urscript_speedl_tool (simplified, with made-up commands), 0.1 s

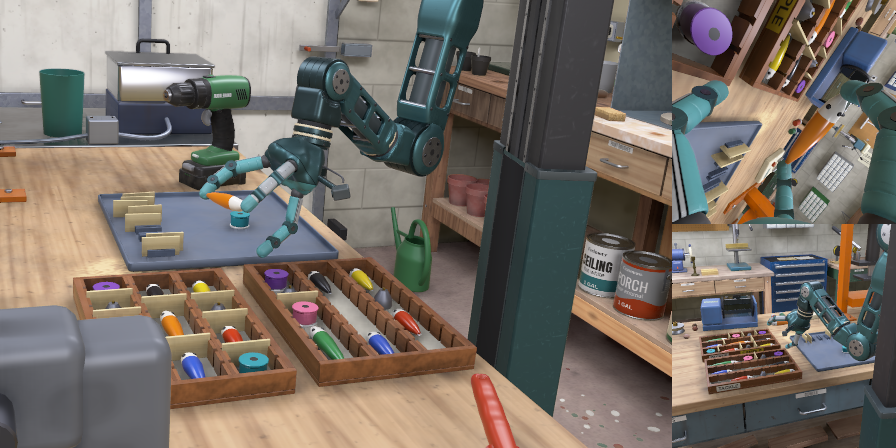R -107 382 1213, -62 58 -53, -53 -81 -26, 120, tips 0 -68 153, 59 34 152, -60 34 152. Base. Camera 490, 2 30 95, 100 -8 0

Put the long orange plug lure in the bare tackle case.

speedl(in_tool([0.093, -0.005, -0.002, 0.00, 0.45, -1.39]), a=5)
rq_move(74)
set_thumb([0.000, 0.000, 0.000])
set_index([0.000, 0.000, 0.000])
set_middle([0.009, -0.009, 0.002])
set_base([0.000, 0.000, 0.00])
